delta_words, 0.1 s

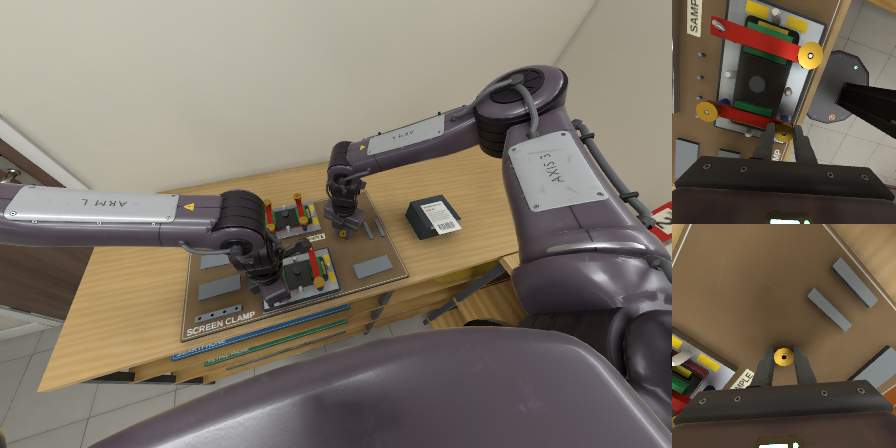R 24 595 397, 0 100 -1, 87 -1 -49, 26. L -138 540 188, 0 100 0, 47 0 -88, 25. Base. Camera 622, 0 81 59, 100 0 0

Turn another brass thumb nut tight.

R right 0 tipaway 0 close 26 L up 1 cw 29 close 25 B500500500
